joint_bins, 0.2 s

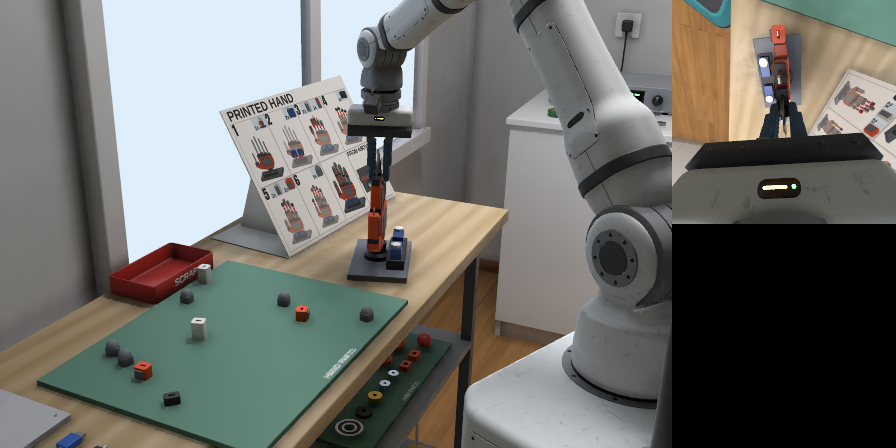R joints 11 35 86 0 59 36, 645 -116 170, 0 0 -100, 73 68 0, 13. Torso joints 476. Base. Camera -359 812 600, 72 -59 -36, -64 -77 0

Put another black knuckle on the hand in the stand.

128 128 127 128 129 128 1 128 128 128 128
